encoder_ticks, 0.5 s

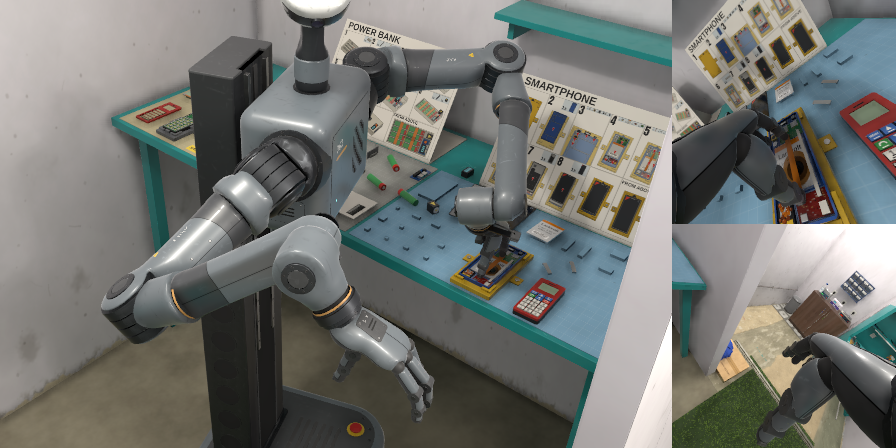R joints -36 55 63 136 82 -87 8, 353 -494 254, 0 0 -100, 100 0 0, 96, tips 17 -13 122, 29 106 123, 6 107 125, -18 107 121. L joints 86 49 -99 111 -109 100 -20, 426 146 34, 0 1 -100, -22 -98 -1, 50, tips 15 -1 124, 28 -91 126, 6 -45 64, -13 -42 57. Torso joints 670. Base. Camera 521 -1208 1026, -26 78 -57, 94 33 2
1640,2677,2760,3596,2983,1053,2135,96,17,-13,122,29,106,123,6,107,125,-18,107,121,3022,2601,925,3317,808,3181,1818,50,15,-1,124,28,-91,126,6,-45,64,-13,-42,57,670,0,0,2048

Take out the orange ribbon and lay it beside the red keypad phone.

1640,2677,2759,3596,2983,1053,2135,96,17,-13,122,29,106,124,6,107,125,-18,107,121,3025,2602,927,3318,811,3184,1816,35,18,-32,123,26,-61,123,6,-45,63,-13,-41,58,670,0,0,2048
